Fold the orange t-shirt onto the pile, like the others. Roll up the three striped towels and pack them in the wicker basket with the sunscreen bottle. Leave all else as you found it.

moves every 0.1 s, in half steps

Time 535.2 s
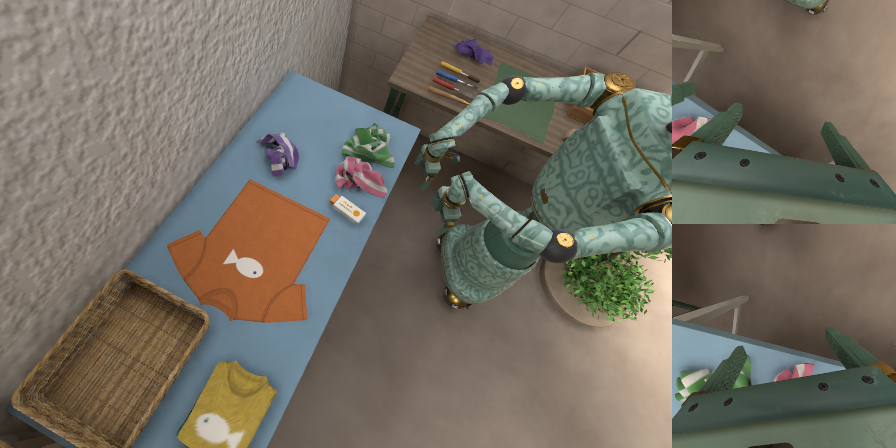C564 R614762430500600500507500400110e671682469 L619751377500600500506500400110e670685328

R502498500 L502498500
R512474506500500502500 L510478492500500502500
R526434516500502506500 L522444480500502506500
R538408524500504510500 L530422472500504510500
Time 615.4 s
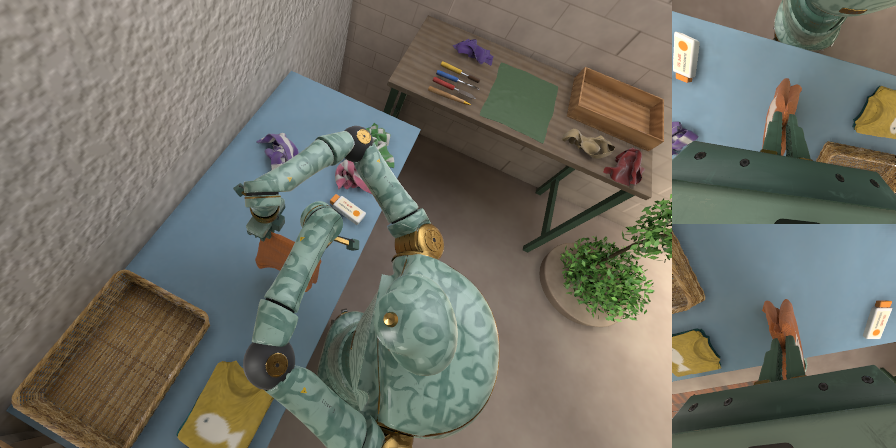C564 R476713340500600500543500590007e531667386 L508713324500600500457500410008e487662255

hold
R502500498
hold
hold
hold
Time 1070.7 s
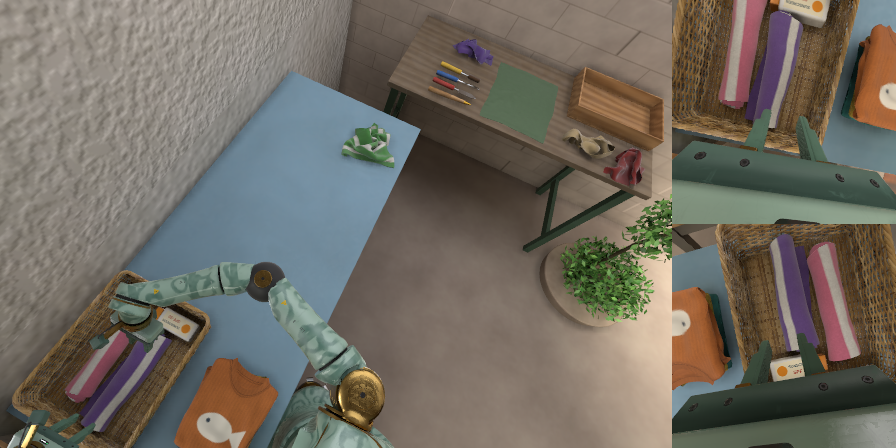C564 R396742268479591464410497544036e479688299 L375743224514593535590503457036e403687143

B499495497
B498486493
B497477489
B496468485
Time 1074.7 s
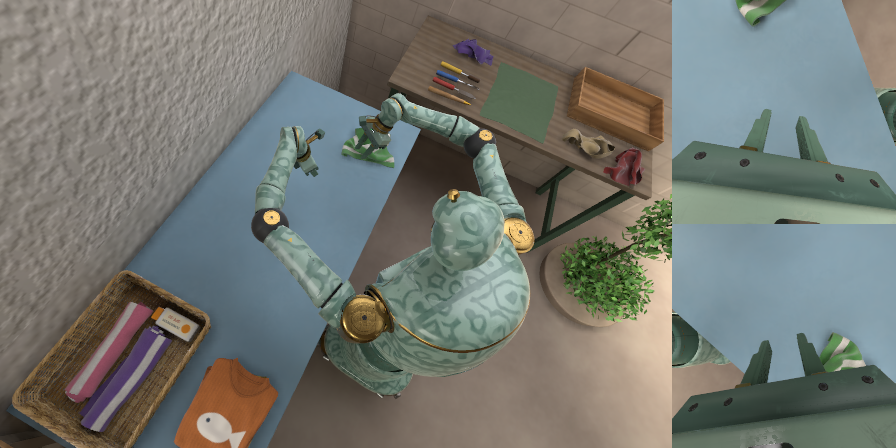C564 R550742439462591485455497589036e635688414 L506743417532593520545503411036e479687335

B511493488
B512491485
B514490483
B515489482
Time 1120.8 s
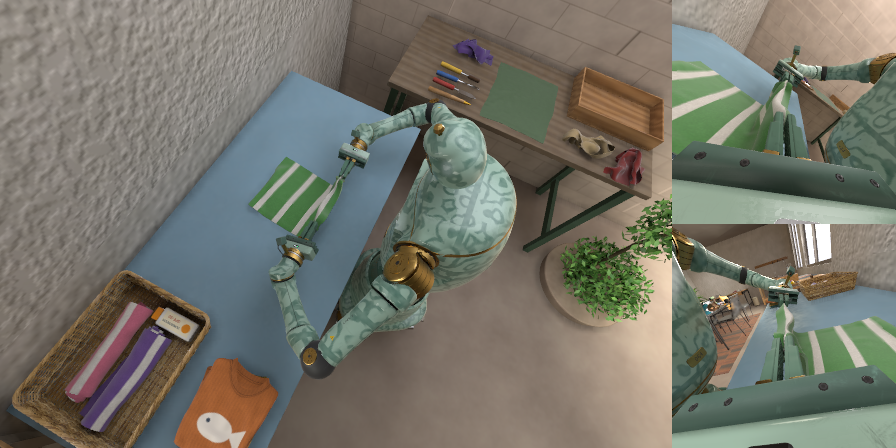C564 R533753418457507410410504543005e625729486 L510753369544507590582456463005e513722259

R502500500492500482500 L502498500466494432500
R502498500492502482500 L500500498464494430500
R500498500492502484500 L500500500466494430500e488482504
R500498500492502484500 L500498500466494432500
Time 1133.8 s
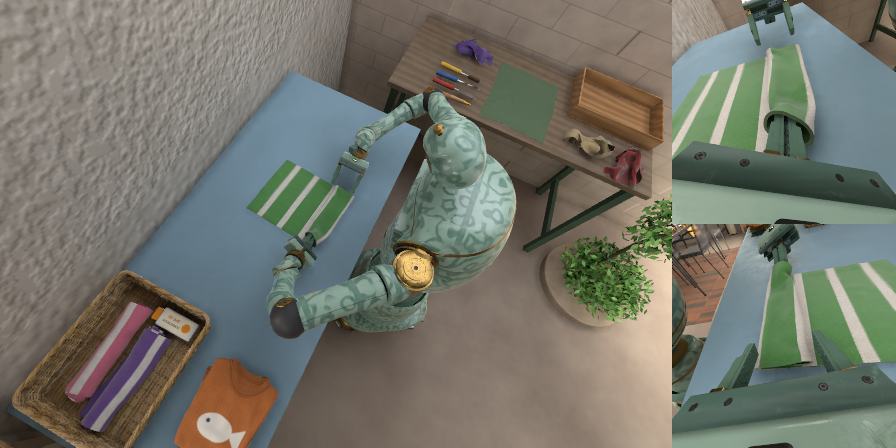C564 R536774418462550422409495541077e618719490 L509779369539545581568545442003e494698280

R504516492498512498528
R504520492500512498500
R504520492500512498500
R502518494498508498500
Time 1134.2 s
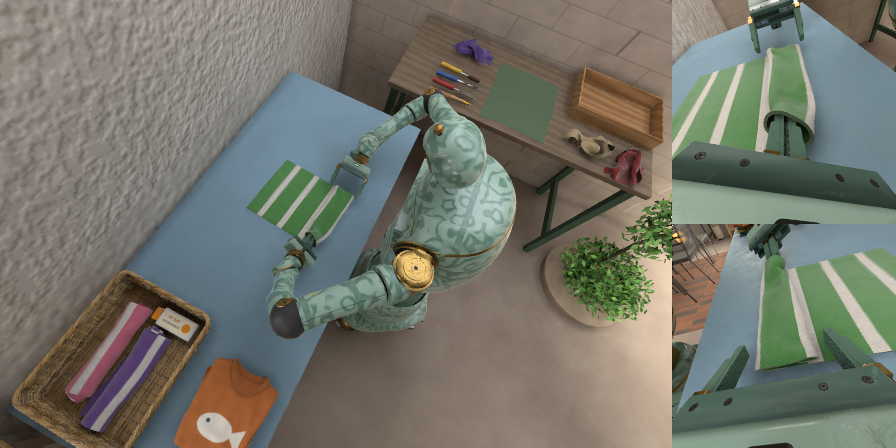C564 R537778417456550425413497549105e620721490 L509779369539545581568545442003e494698280

R500518496
R500520498
R500518498
R500510498
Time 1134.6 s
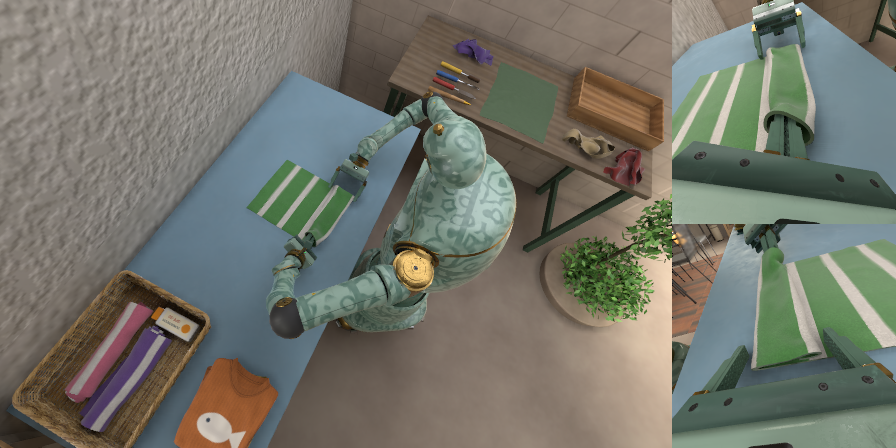C564 R537782416456550425413498550105e619724489 L509779369539545581568545442003e494698280

hold
hold
R504500498500500500492 L502500500
R506500496500500500484 L504500498
R508500496 L506500498
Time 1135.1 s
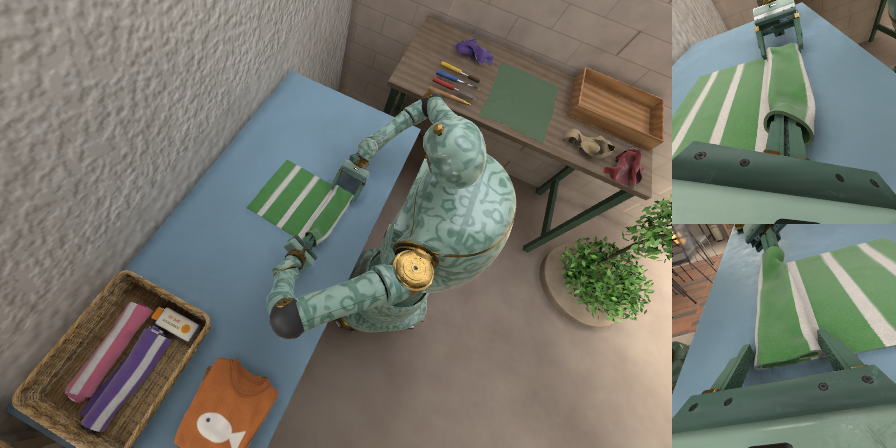C564 R537783416456550425413498550089e619724489 L510779368539545581568545442003e494698280

R508498496500500500490
R506498496500500500490 L504500498
R506500496500500500492 L504500498
R508500494 L504500498
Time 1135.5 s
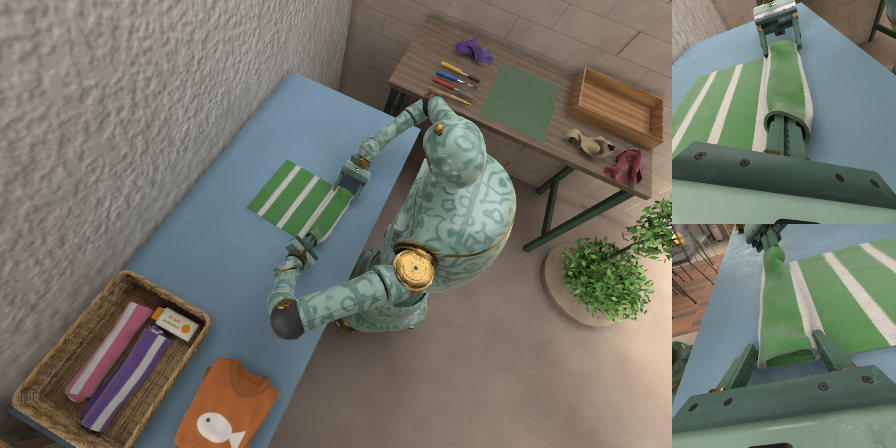C564 R539783415456550425413498550079e620724489 L511780368539545581568545442003e494698280

R508500494500500500490 L504498498
R508498496500500500490 L504498498
R508498496500500500490 L504500498
R506500496 L504500498
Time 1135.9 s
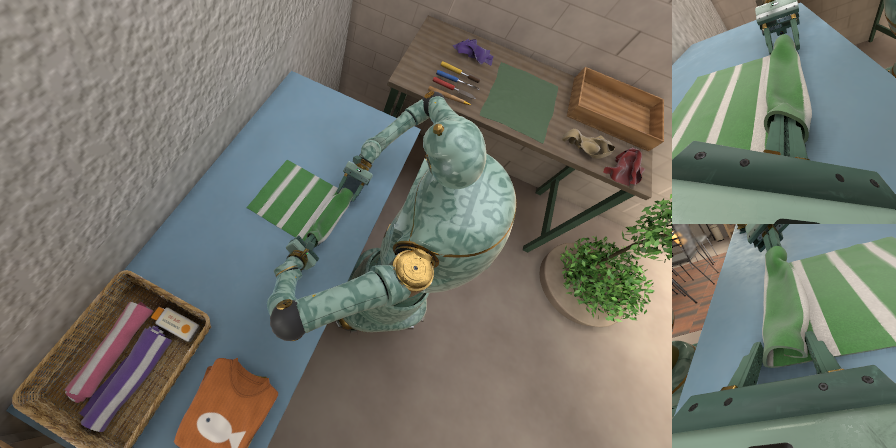C564 R540782414456550425413498550059e621723489 L511779368539545581568545442003e494698279

R506500496500500500490 L504500498
R508498496 L504498498
R508498496 L506498498
hold
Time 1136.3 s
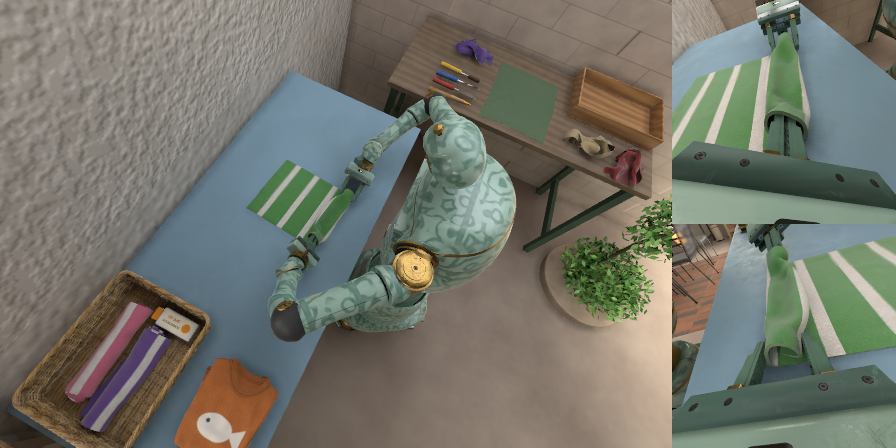C564 R542782413456550425413498550049e622723489 L512779367539545581568545442003e495698279

hold
L500500500
hold
R502500498500500500490
R504500498500500500490
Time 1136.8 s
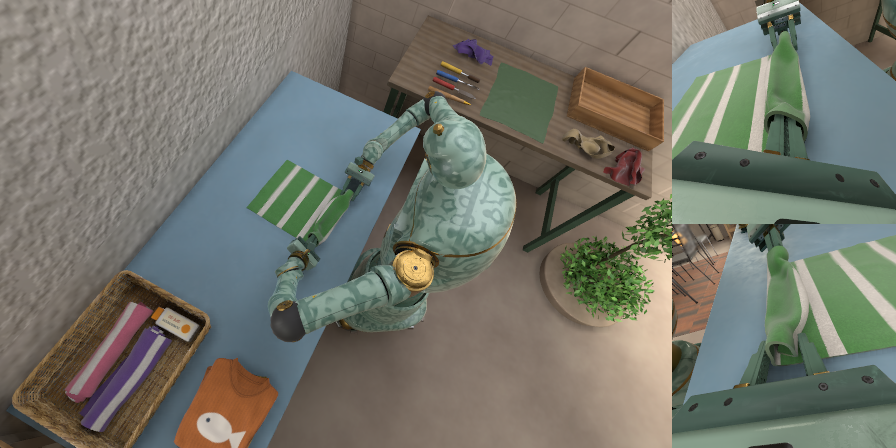C564 R542783413456550425413498550039e622723489 L512780367539545581568545442003e495698279

R504500498500500500492 L502500498
R504500498 L504500498
R506500496500500500490 L504498498
L504498498
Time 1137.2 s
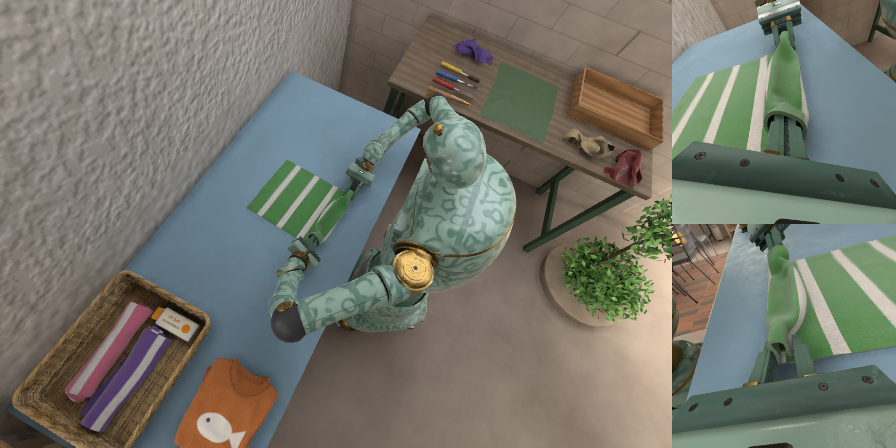C564 R543783412456550425413498550024e622723489 L513779367539545581568545442003e495698278

R504500498500500500490
R506500496500500500490 L504500498
R506500496500500500493
R506500496
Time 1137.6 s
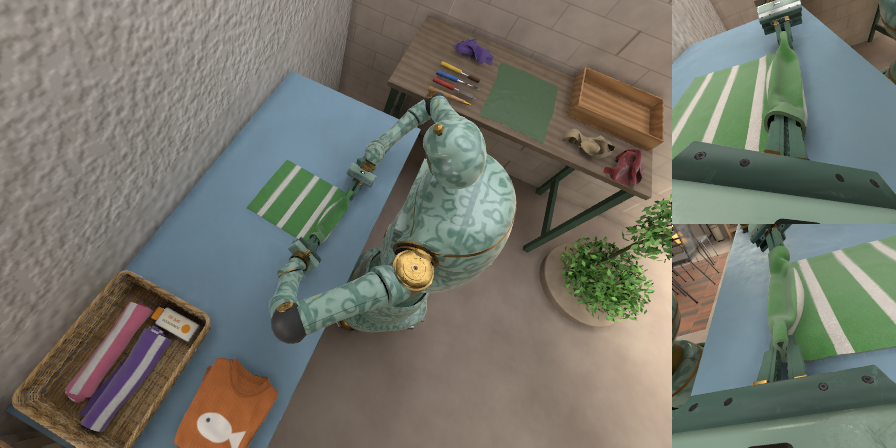C564 R544782412456549425413498550010e622723489 L513780367539545581568545442003e495698278

R504502498500500500495 L502500498
R504502498502500500495 L504500498
R506502498 L504498498
hold
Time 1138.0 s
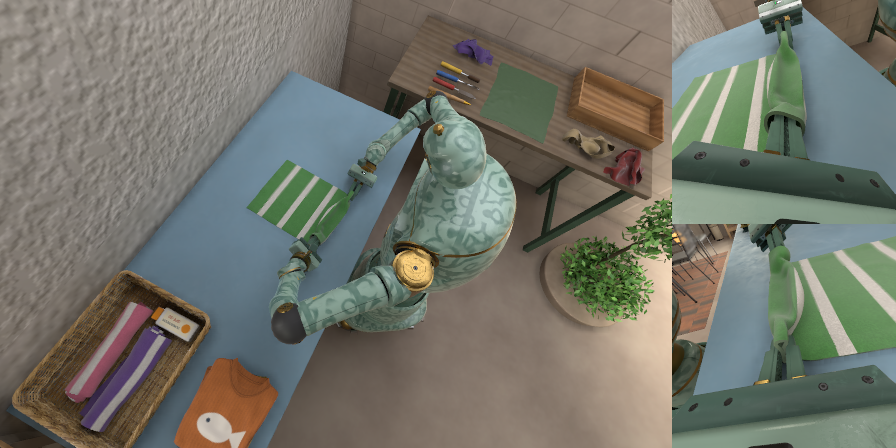C564 R545782411455550426413497550007e623722489 L514779366539545581568545442003e495698277

hold
hold
L502500500500500500507
hold
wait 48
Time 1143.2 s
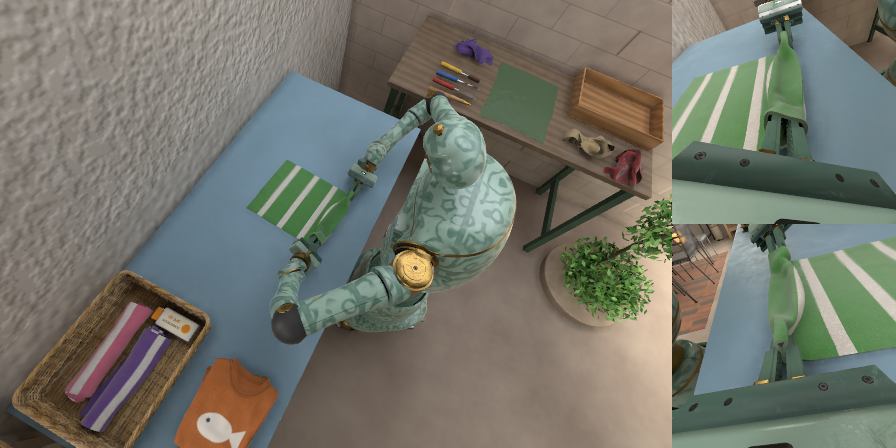C564 R545782411455550426413497550007e623722489 L514780366539545581568544442010e495698277

L498496494500502502500
L494492486502504506500
L492490480504506510500
L490488478506506510500
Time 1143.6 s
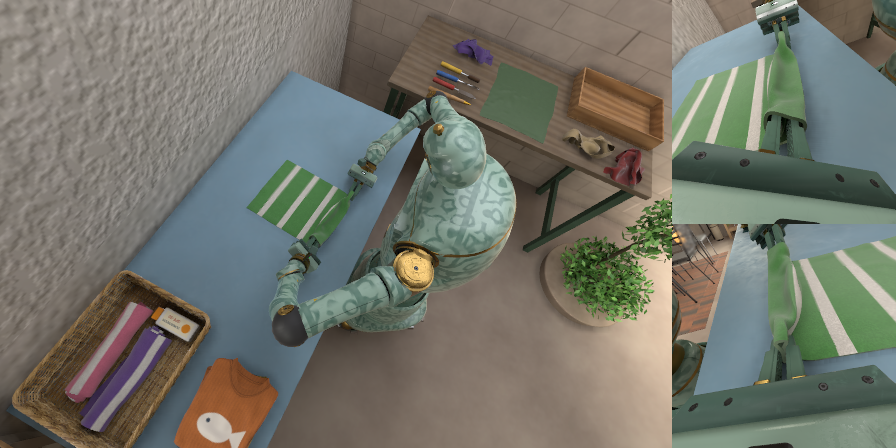C564 R545782411455550426413497550007e623722489 L513778364539545580565548441010e496696275

L490488478506506510500
L490488478504506510500
L492484482506506512500
L494474490510510516500
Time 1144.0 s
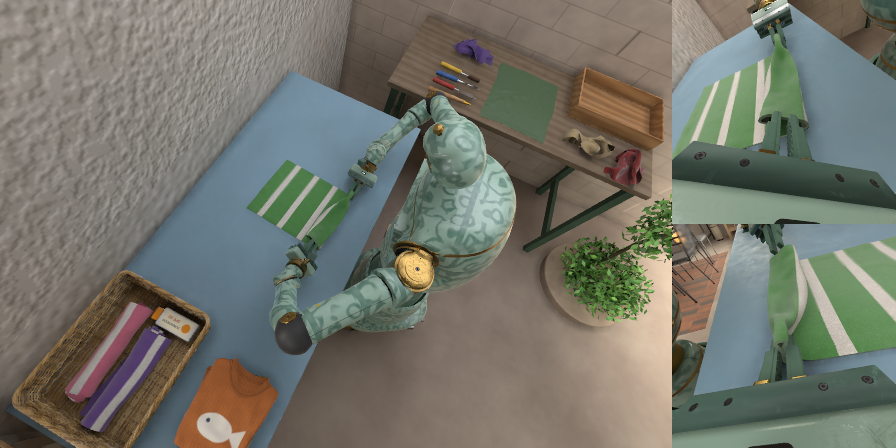C564 R545782411455550426413497550007e623722489 L511775359538545581558556441010e498694271

L496470494514512518500
L498468496514512520500
L500468496514512520500
L498468496514512520500
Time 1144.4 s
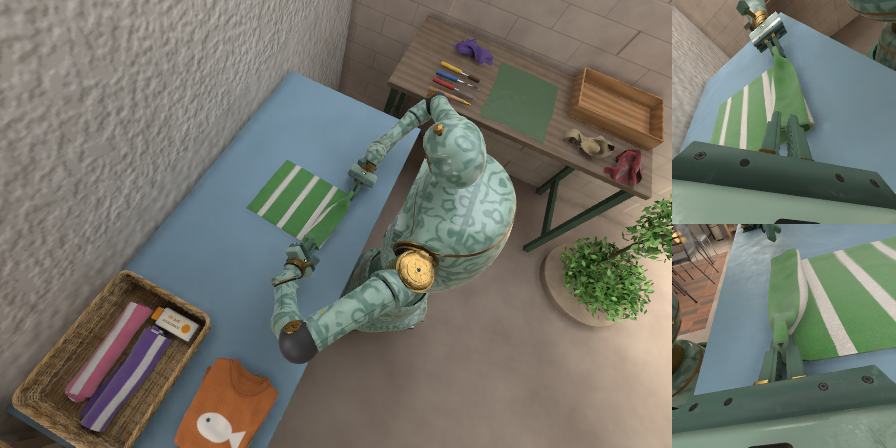C564 R545782411455550426413497550007e623722489 L510768358539543582543570443010e501691266

R502504500 L498468494514512520500
L498468494514512520500
L500476496518518532505e518510474
L502488500528528554500e524536468
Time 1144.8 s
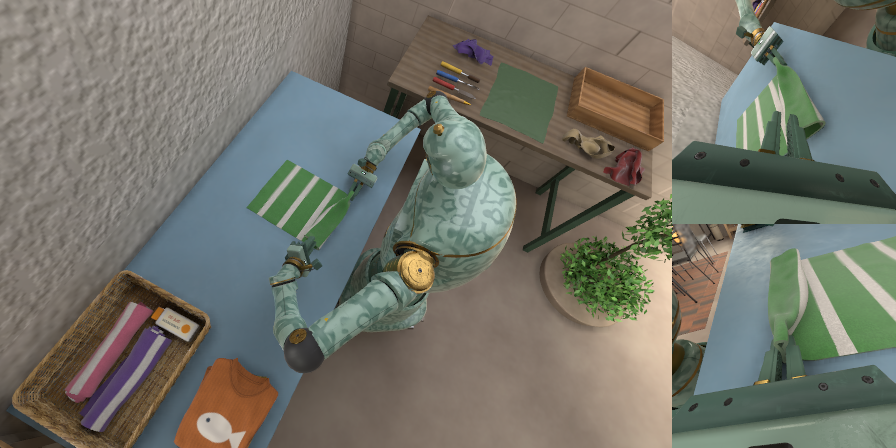C564 R545782411455550426413497550007e623722489 L510762357540541582521583448015e504691261

L500498500534534568506e522538472
L500500500536536572500e518534480
L500498500536536572505
L500498500536536572500
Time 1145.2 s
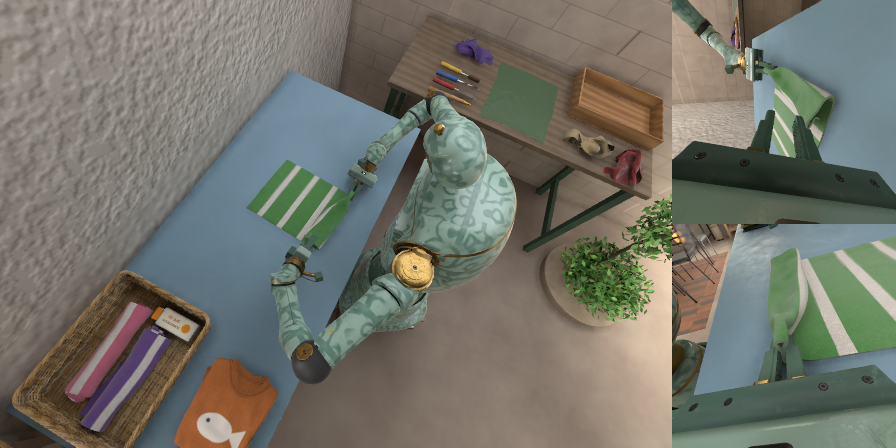C564 R545782411455550426413497550007e623722489 L509762357540541582462589474026e508698256

L500500500536536572506
L500500500536536572500
L502500500536536572506
L502500500536536572500
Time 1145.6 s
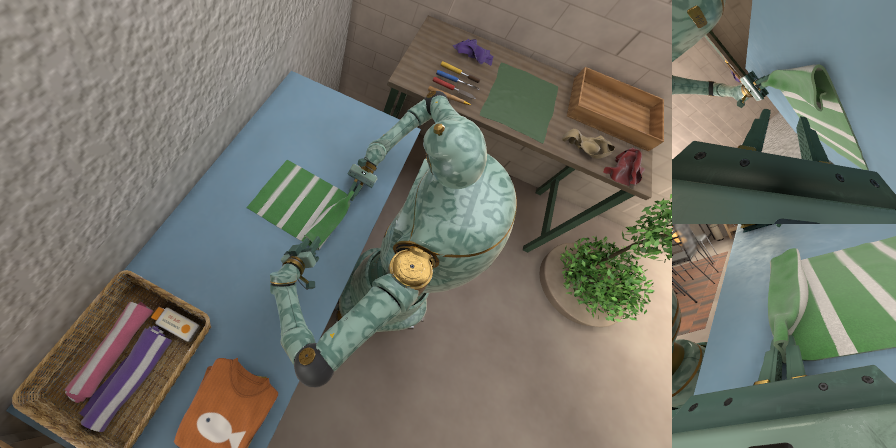C564 R545782411455550426413497550007e623722489 L509762357540541582418555512038e510701255

L500498500536536572505
L500498500536536572500
L500500500536536574506
L500500500536534572500
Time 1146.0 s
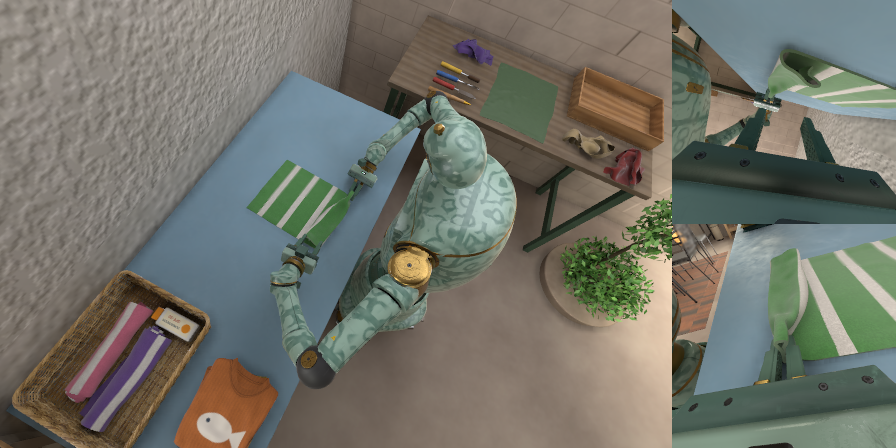C564 R545782411455550426413497550007e623722489 L509762357540541582411496545049e511704254

L502500500536536572505
L502500500538538574500e502504498
L500500500538538576506
L500498500538536576500
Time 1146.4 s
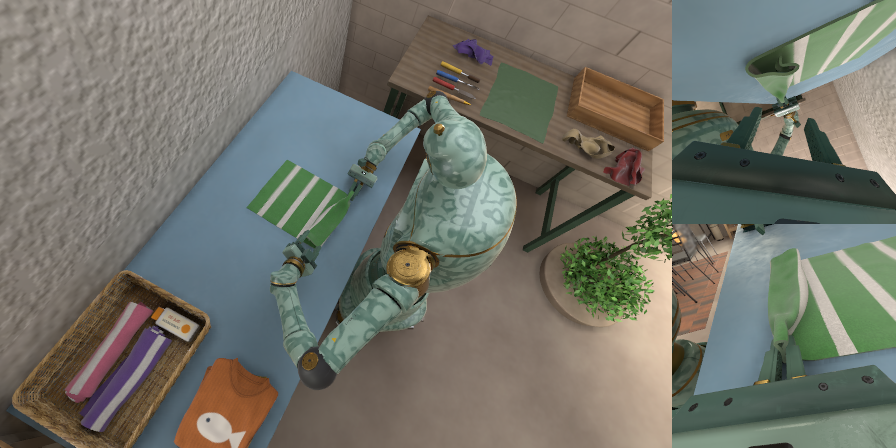C564 R545782411455550426413497550007e623722489 L509762357540541582446438557060e512705254

L502498500538536576505
L500500500538538576500
L500500500538538576506
L500498500538536576500
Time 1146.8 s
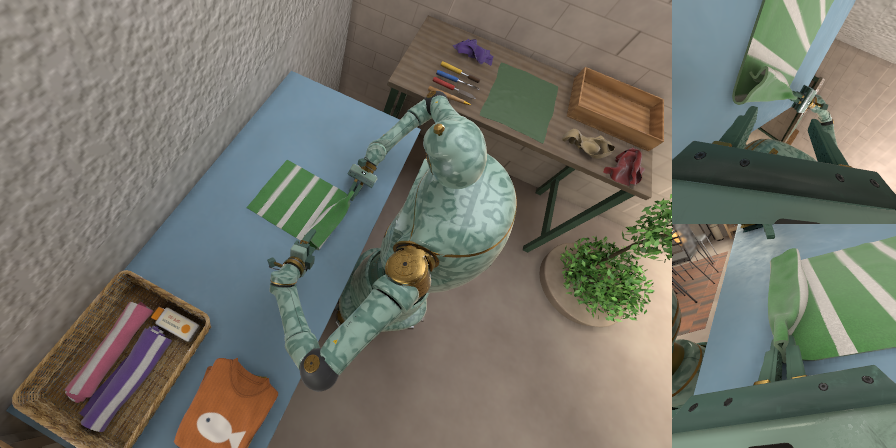C564 R545782411455550426413497550007e623722489 L509762357540541582508409541071e513707253

L500498500538536576506
L502500500536538576500e500500500
L502500500538538576505
L500498500538538576500
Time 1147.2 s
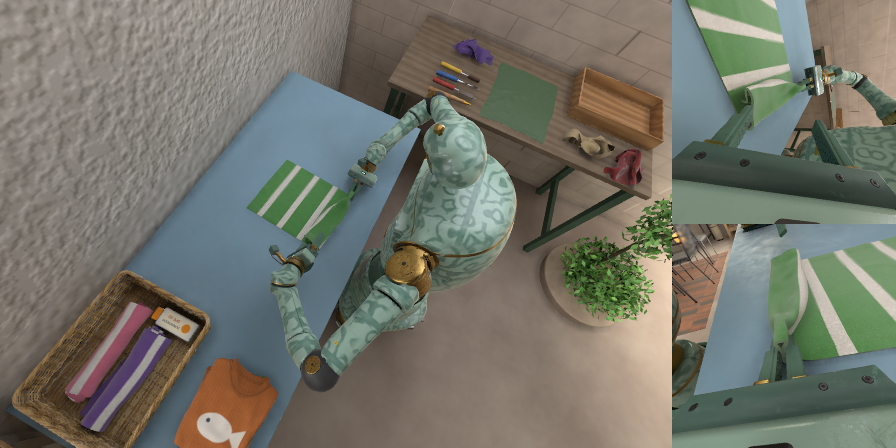C564 R545782411455550426413497550007e623722489 L509762357540541582566425505082e514708252

L500500500538536576506
L500500500538536576500
L502508506528532564500
L506522514516522544500
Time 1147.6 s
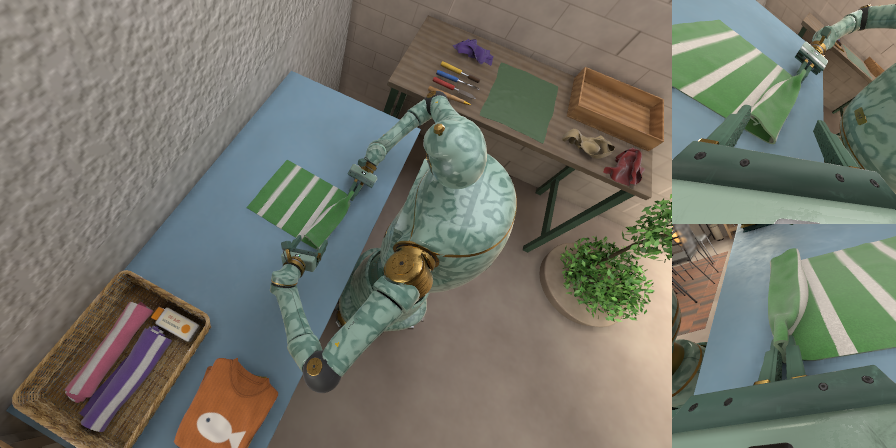C564 R545782411455550426413497550007e623722489 L510763357539541582591474469088e514710252

L508532522506516530500
L510534522502512526500
L508534522502512526500
L508536522502512528500
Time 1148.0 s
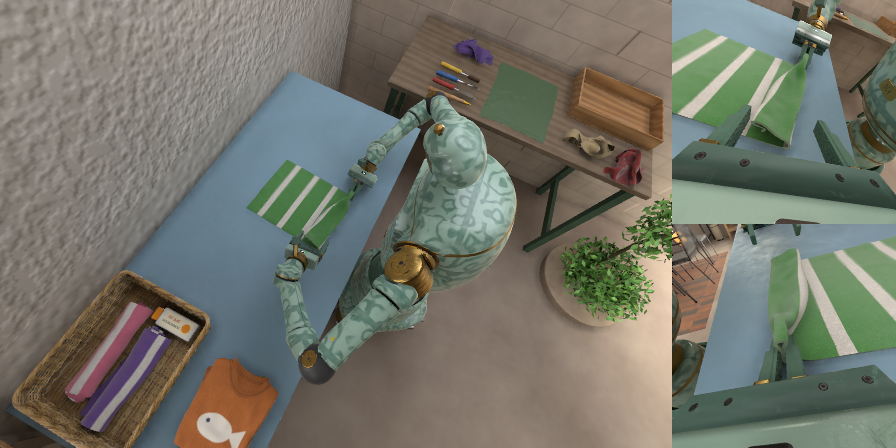C564 R545782411455550426413497550007e623722489 L511769362539546580591493460088e512715257

L506528518502510522500e486508518
hold
hold
hold
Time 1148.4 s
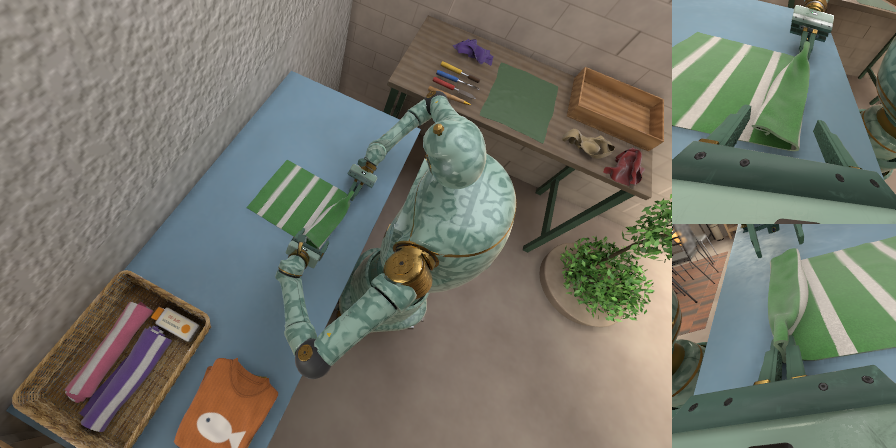C564 R545782411455550426413497550007e623722489 L512774365538550578589505454088e510716259

hold
L500510504500504498500
L498518508498510498500
L498520510498512498500
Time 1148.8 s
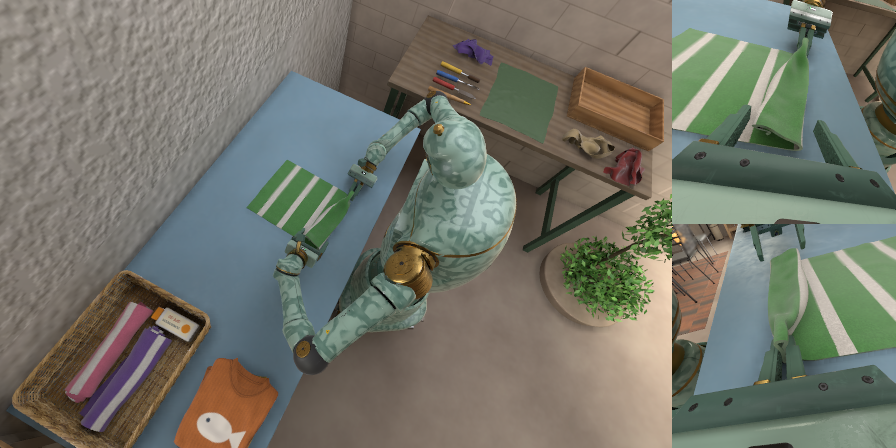C564 R545782411455550426413497550007e623722489 L512776366542550576587503450088e509717262

L498518508498512498500
L502520506
L502520504
L502520502
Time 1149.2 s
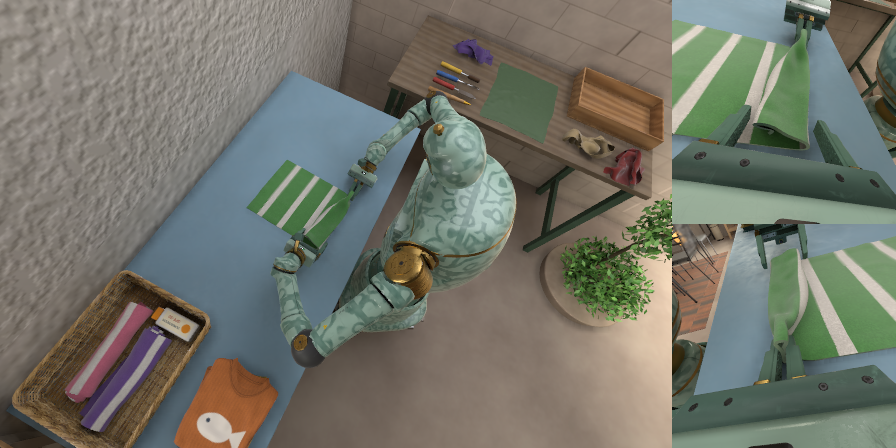C564 R545782411455550426413497550007e623722489 L512781367546550574584502446088e507721265

L502518502
L502512502
hold
hold
hold
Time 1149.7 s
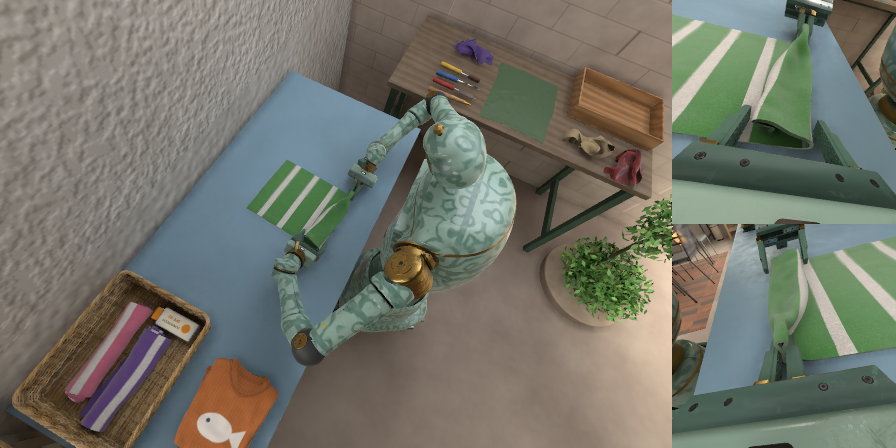C564 R545782411455550426413497550007e623722489 L512783367545550574584502446088e507722266

L502500498500500500492
L504500496500500500483
L506498496
L508498496500500500490
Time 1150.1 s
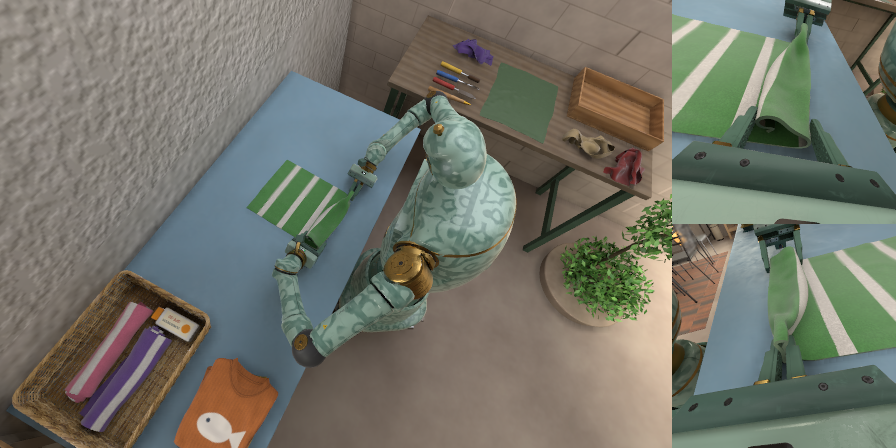C564 R545782411455550426413497550007e623722489 L513783367545550574584502446071e508722266

L508500496
L506500496500500500490
L506500496500500500490
L506500496500500500490
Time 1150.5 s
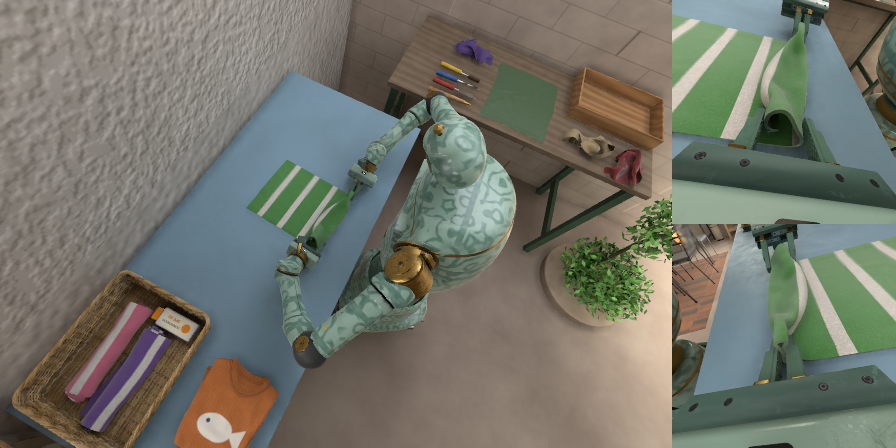C564 R545782411455550426413497550007e623722489 L514783366545550574584502446042e508722265

L506500496500500500490
L506500496500500500492
L508500496
L508500496500500500490
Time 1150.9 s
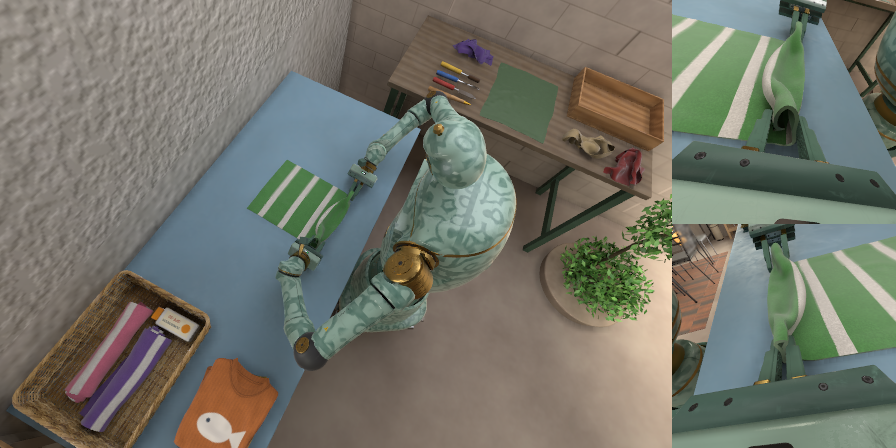C564 R545782411455550426413497550007e623722489 L516783365545550574584502447024e509721264

L506500496500500500490
L506500496500500500491
L506500496
L506500496500500500492
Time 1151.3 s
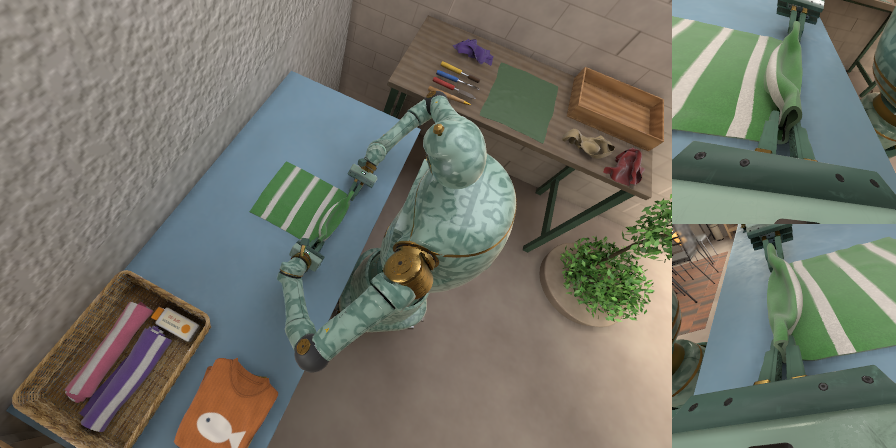C564 R545782411455550426413497550007e623722489 L517783364545550574585503447010e509721263

L506500496500500500492
L506502496
hold
hold
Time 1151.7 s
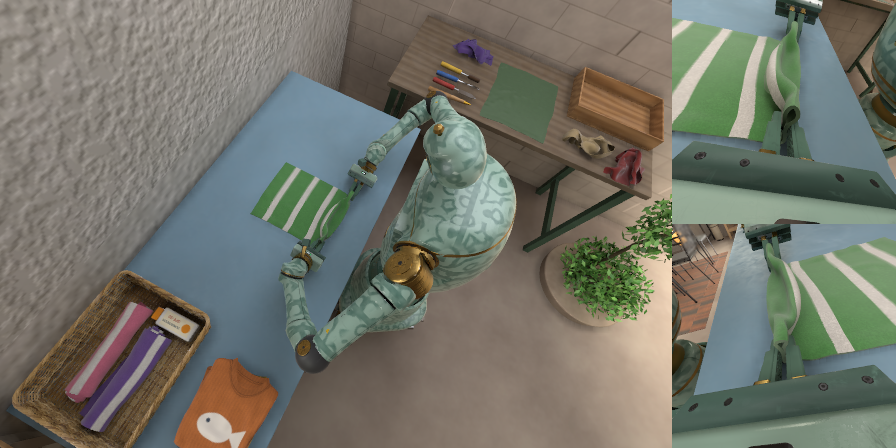C564 R545782411455550426413497550007e623722489 L518783364545550574585503447010e510721262

L500502498500502500495
hold
hold
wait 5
R494488504494500498500 L496486502502498498500
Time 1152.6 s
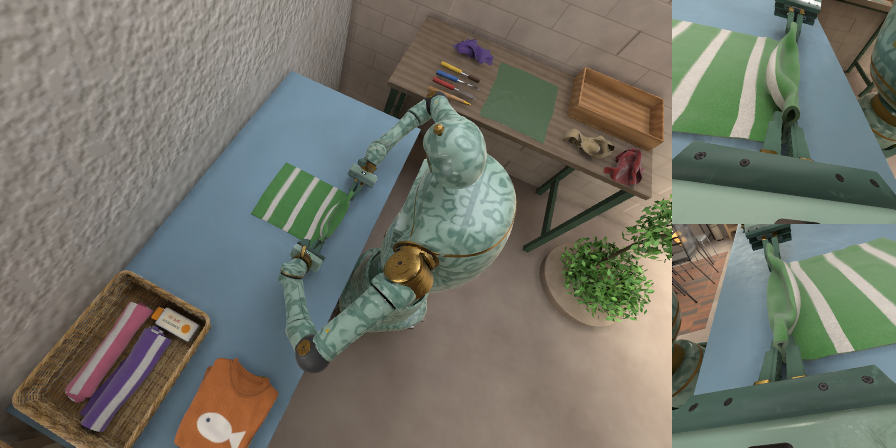C564 R545782411455550426413497550007e623722489 L518783364546549574584503446008e510721262

R488472506490500498500 L490470504506498496500
R486464508490502498500 L486462504508498496500
R484462508490502498500 L486462506508498496500
R476462510486500500500 L482460510512496494500
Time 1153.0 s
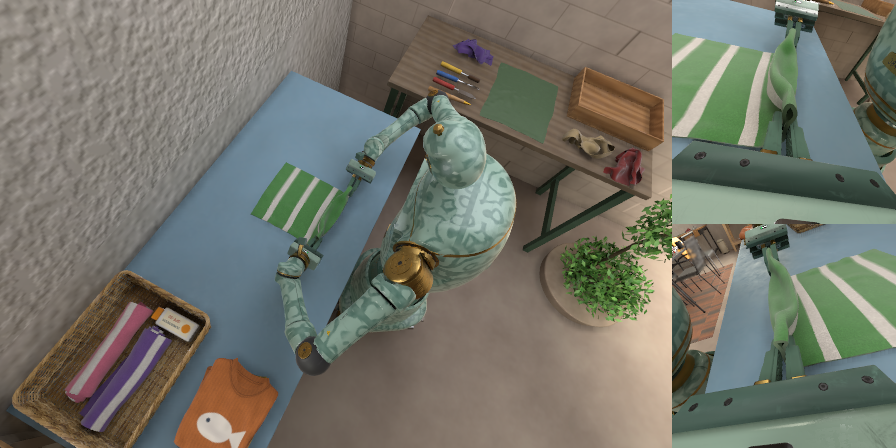C564 R542775413456545422414503551007e624722489 L515776365546544577585502448008e510720261

R468462516480498500500 L472460514514492492500
R464462518478498500500 L470460514516492490500
R464460516480498500500 L470460514516492490500
R464460516480498500500e478506498 L470460514516492492500
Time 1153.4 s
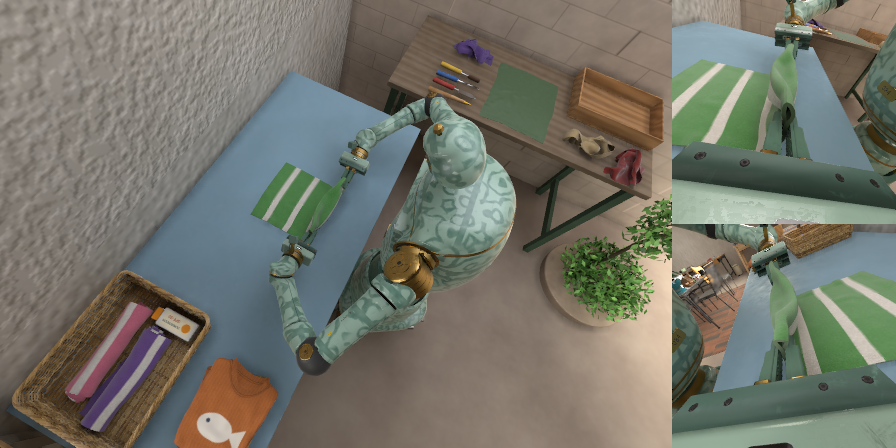C564 R534767416457532416413511548007e621724488 L509767368544532584588502453007e511721261

R466460518480498500500 L470462514516492492500
R468466516480498500500 L472466514516496490500e494504510
R470472514480500498500 L474470514514498492500
R470474514480502498500 L474474514514498492500
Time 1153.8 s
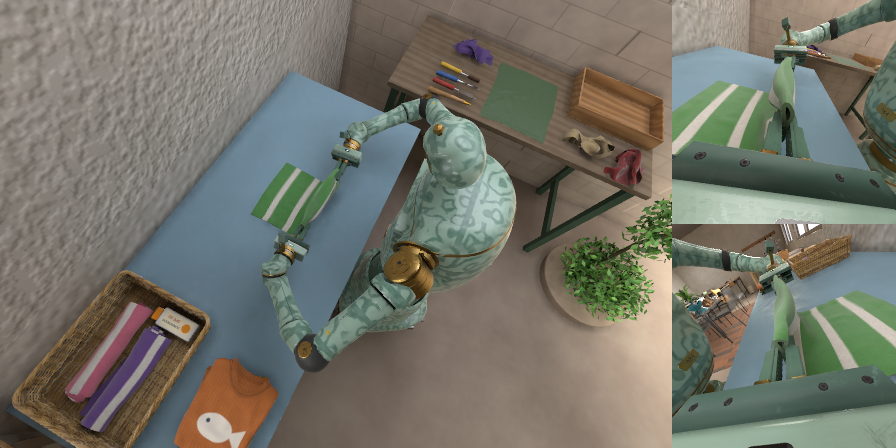C564 R527759420458519411413519545007e617726487 L502759371543520588590501456007e509722263

R472474514482504498500 L474474512514498492500
R472474514482502498500 L474474512514500492500
R472476514482502492500 L476476512510500490500
R484486508476504468500 L484486508498496476500
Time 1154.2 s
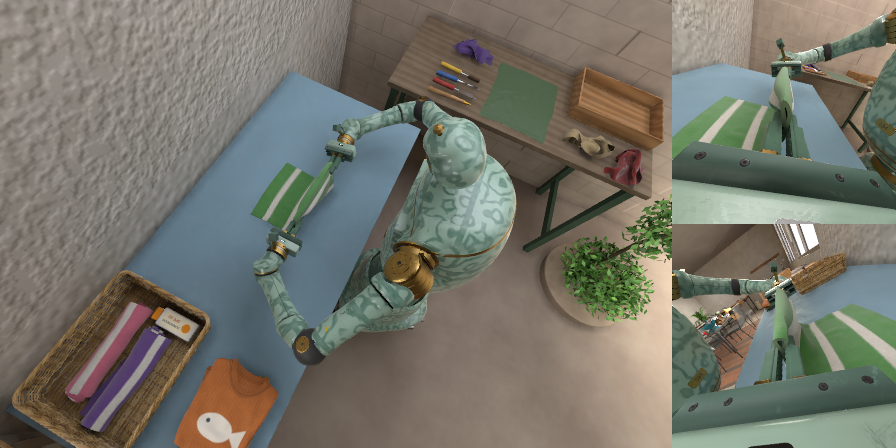C564 R520754423457508410414528543007e612729486 L496754374544509590590499456007e508724267

R496496502468506444500 L496494502486496462500
R502500500466506432500 L502498498478496456500
R502500500466506430500 L500500498478496454500
R500498500466506430500e492478508 L500500500478496454500
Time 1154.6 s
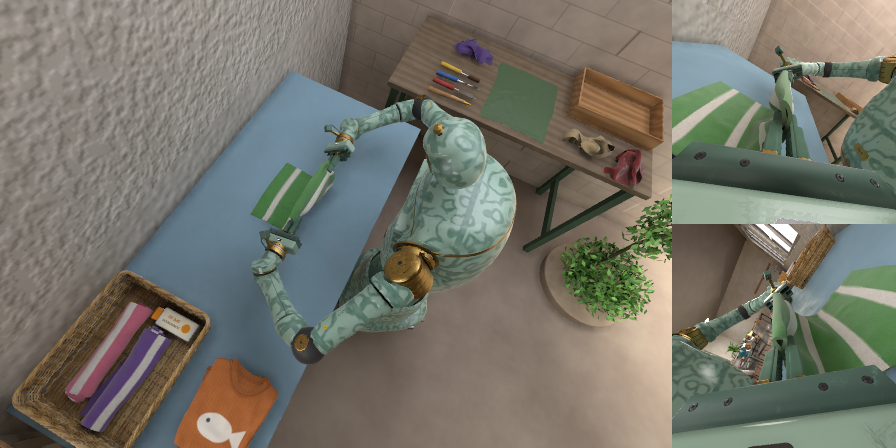C564 R520753423457506410441574533007e611727487 L496753374543507590585465461007e507723268

R500500500466506428500 L502500500478496454500
R502500502468506430500 L502498498478496454500
R502500500468506430500 L500500498476496452500
R500498500466506430500 L500500500472496446500
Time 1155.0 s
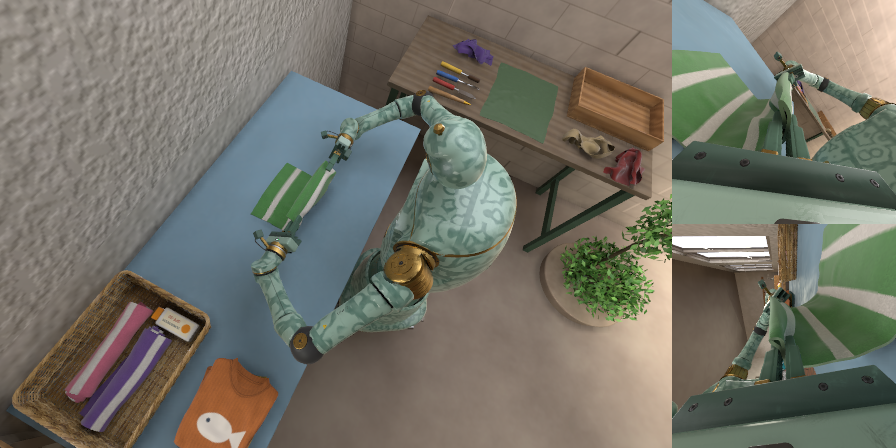C564 R520753423457507410491599512006e609722488 L496753374543507590567431473007e506722268

R500498500466506432500 L500498500468496436500e488482504
R502500500468506432500 L500498500466494432500
R502500500468506430500 L500500498466494432500
R502498500466506430500e488476506 L502498498466496432500
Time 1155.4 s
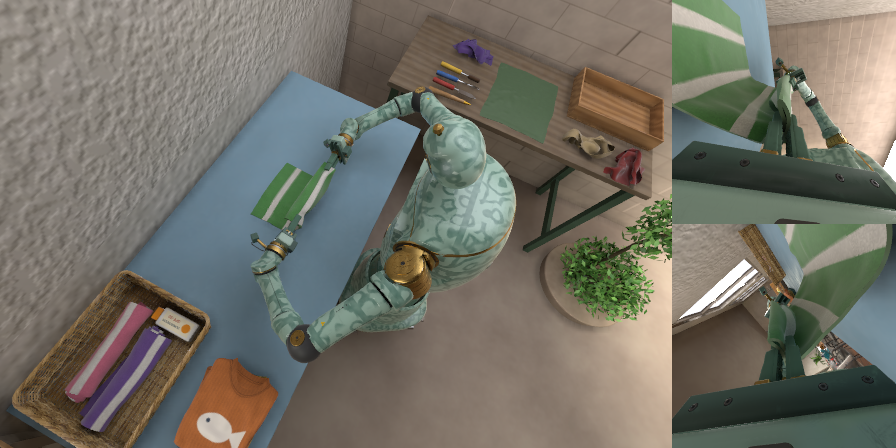C564 R520753423456507410542590486006e608719489 L496753374543507590525403496007e504718268

R502498500466506432500 L500498498466496430500
R500500502466506432500 L500500500466494430500
R500500500466504432500 L500500500466494432500
R502498500466504432500 L500498498466494432500e490480506
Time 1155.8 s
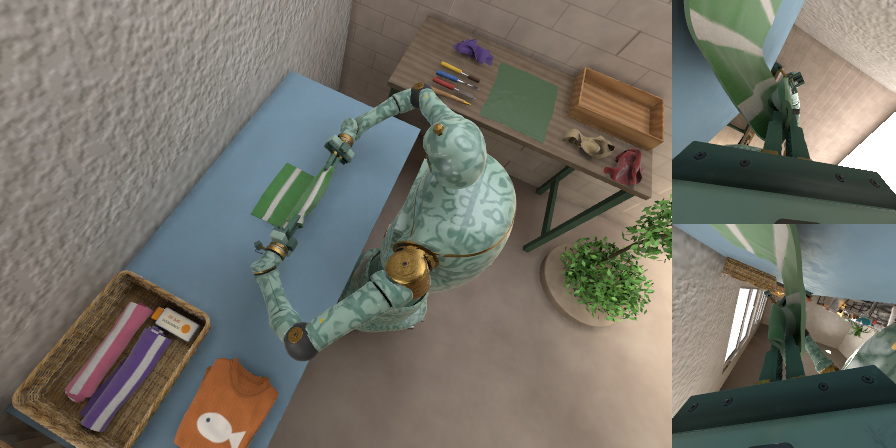C564 R519753424456507410579550465006e606715490 L496753374543507590472406521007e503716269

R502500500466506430500 L500498498466494432500
R502500500466506430500 L502500500466496432500
R502498500468504432500 L502500500466496430500
R500498500468504430500 L500498498466494430500
